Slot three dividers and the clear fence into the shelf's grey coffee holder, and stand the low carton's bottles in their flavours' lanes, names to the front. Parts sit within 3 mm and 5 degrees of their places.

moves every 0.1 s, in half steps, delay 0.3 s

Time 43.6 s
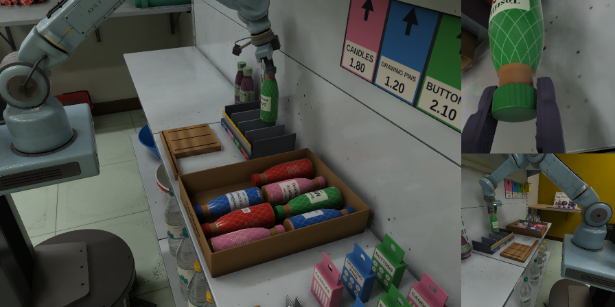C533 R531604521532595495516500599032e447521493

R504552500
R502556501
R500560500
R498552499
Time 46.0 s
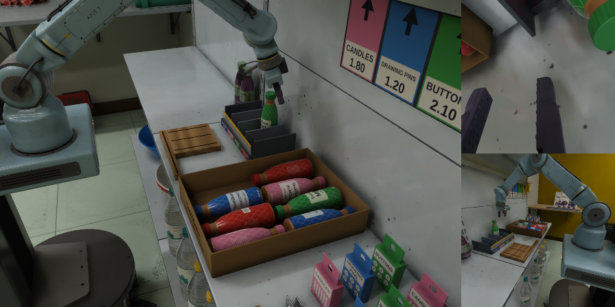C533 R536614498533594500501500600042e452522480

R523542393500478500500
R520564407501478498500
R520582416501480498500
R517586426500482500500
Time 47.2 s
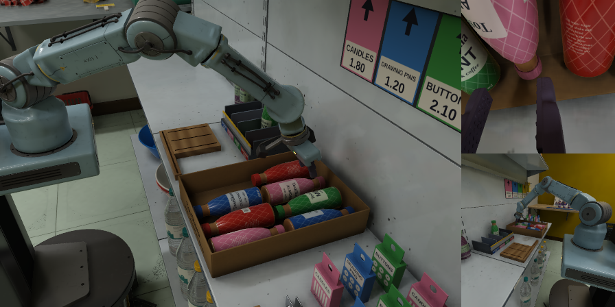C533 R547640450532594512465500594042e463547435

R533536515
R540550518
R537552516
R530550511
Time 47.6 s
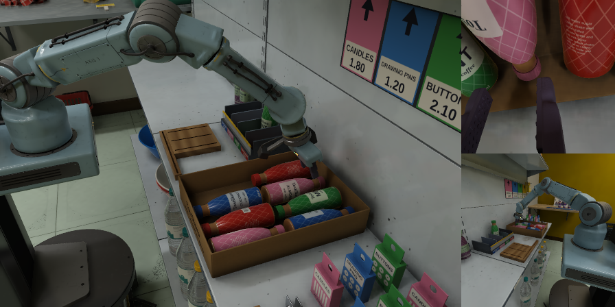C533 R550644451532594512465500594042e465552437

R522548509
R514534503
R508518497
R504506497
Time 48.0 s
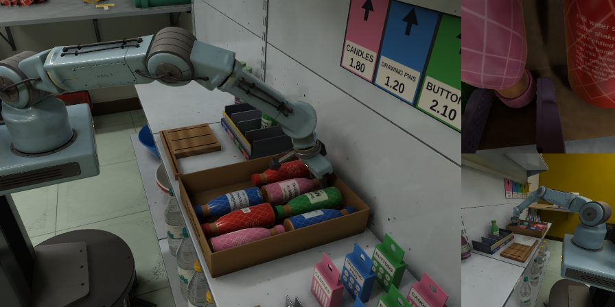C533 R557654454532594512465500594042e469563440

hold
hold
R500500500500500500489
hold
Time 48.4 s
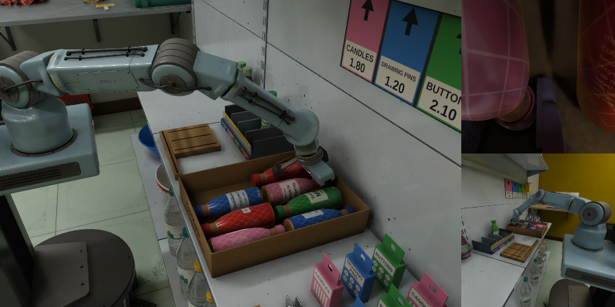C533 R558658454532594512465500594042e471569442

hold
hold
R500500500500500500497
hold
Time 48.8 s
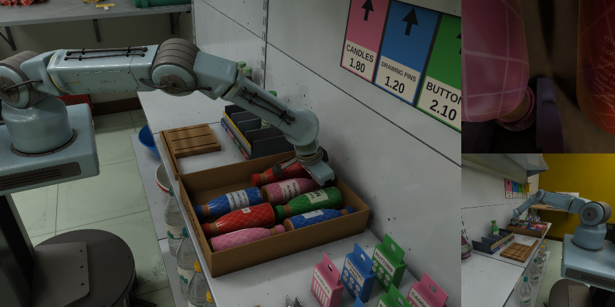C533 R558658454532594512465500594032e471569442

hold
R500474500
R498448499
R489422495
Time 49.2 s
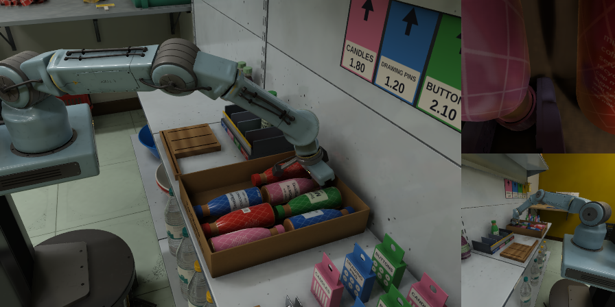C533 R558658454532594512465500594032e471569442

R478410491e476420481
R464400486e465406476
R454404484499500502500e457404478
R460420486
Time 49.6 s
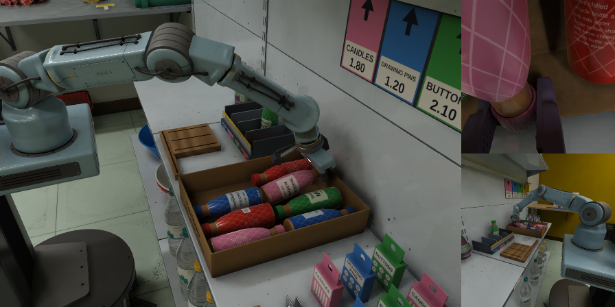C533 R557646453533594512465500594032e469561441

R470440489499500502508
R455464482
R432484475
R423498470
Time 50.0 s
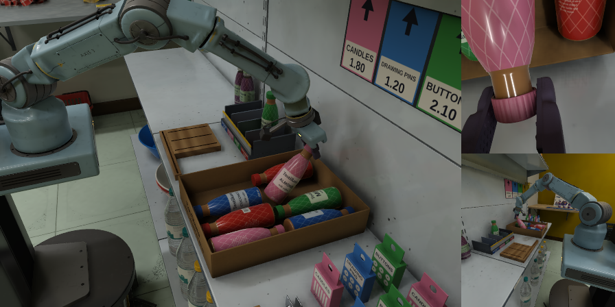C533 R548627450533594512466500594032e461542436

R426508474
R453498483
R481476493499500502490
R498436499
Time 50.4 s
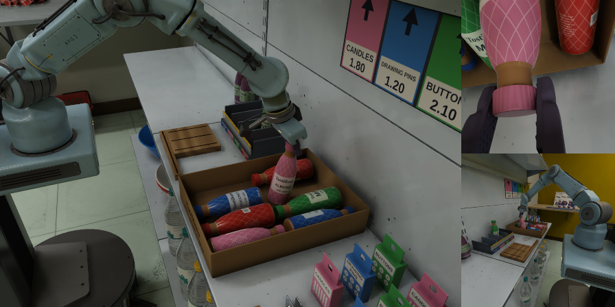C533 R532623444533594512466500594032e450527430

R500408500
R500408500
R500428500
R500458500
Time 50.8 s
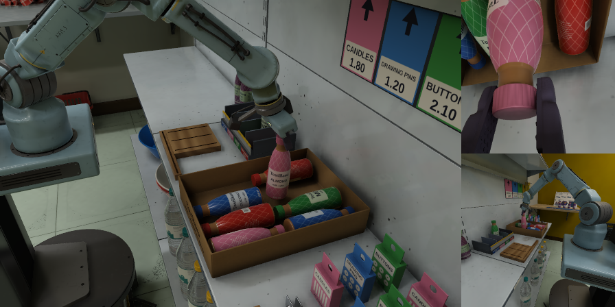C533 R530611443532594511466500594032e444520431

hold
hold
hold
R494498535501512498500
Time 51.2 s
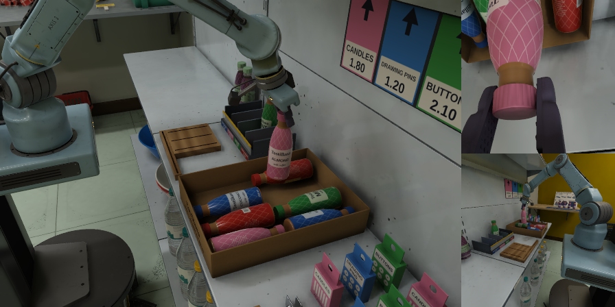C533 R530601443532594512466500594032e441516432

R486498571501526498500
R482498598498536499500e499466589
R481498605499540497500
R479498608499540497500
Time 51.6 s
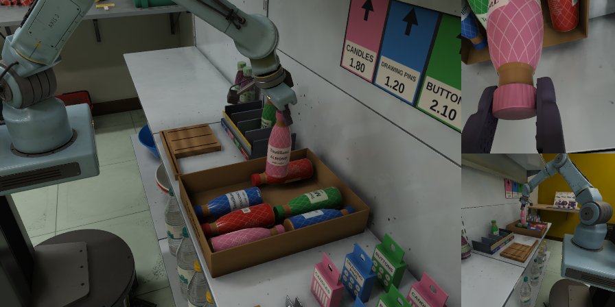C533 R529602448533594510472500596032e441515434

R476498609501542498500
R479498608501542498500
R478498605499542497500
R478498610499542497500
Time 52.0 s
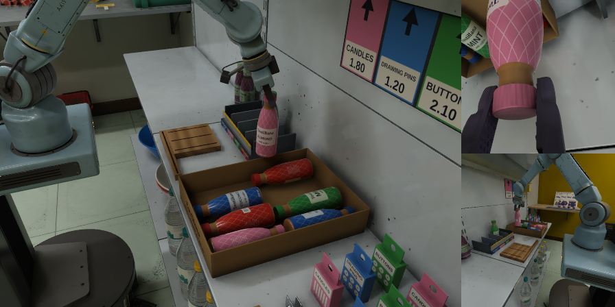C533 R524602471536593499502501600032e440508456

R475498615501542498500
R475500615501544498500
R475500615499544497500
R480500615499542497500
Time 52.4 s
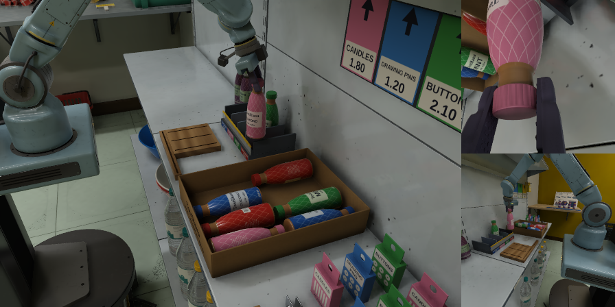C533 R519602495535593487533500594032e437507481

R489500606501540498500e500540574
R511502589500530500500
R538504557500514500500
R558504536500506500500
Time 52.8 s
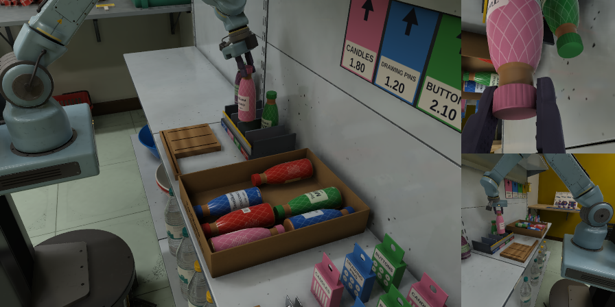C533 R514602523529592475565500576032e434514506

R562504525
R547504517
R521502506
R504498500
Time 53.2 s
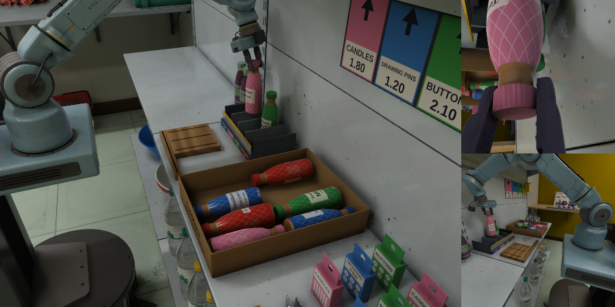C533 R525603533527592472571501571032e442527513

hold
hold
R500516500
R502536501501500498500
R502552501
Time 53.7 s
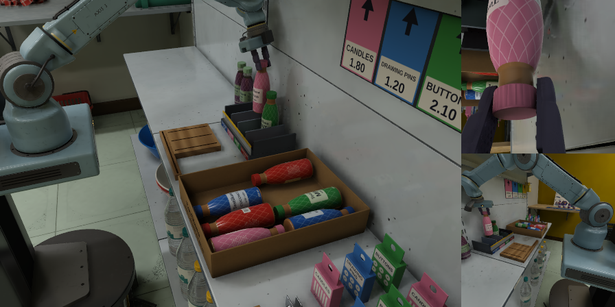C533 R528604534527592473570500571032e444530513

R502556501
R502556501
R500556500
R498542499
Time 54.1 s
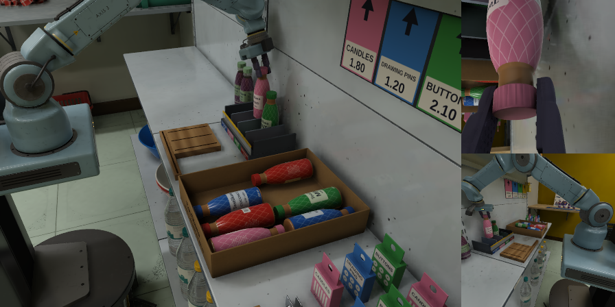C533 R528612534528592473571499571032e446534515

R498528499
R500512500
hold
hold
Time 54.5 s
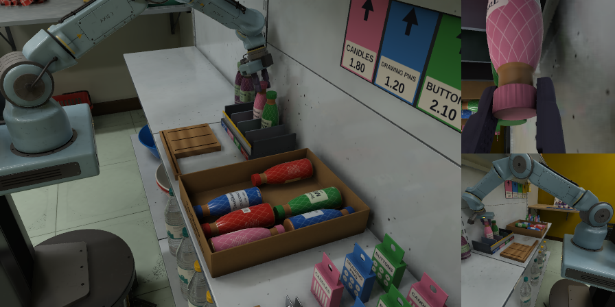C533 R528623534528592473571499571032e448539516

hold
R498504499500500500510
hold
R500502500
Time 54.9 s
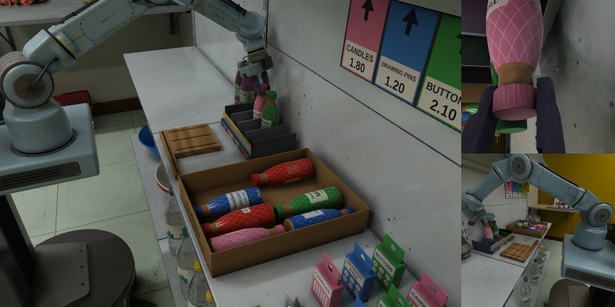C533 R528624534528592473570500571032e448539516

hold
R498486504
R495460509
R495448488502510501500
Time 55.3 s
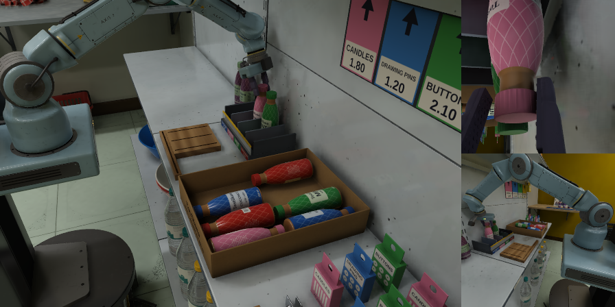C533 R528624534528592473570500571042e448540516

R497456445505530503500
R501474404509544505500
R504488386511552505500
R503498378511554505500e525486437
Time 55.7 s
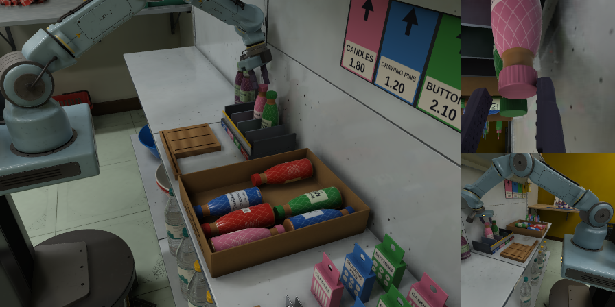C533 R527617534527592473572499569042e447536516

R504500381509554505500e526490435
R504500377510556503500
R505502379511556501500
R506502382512554499500
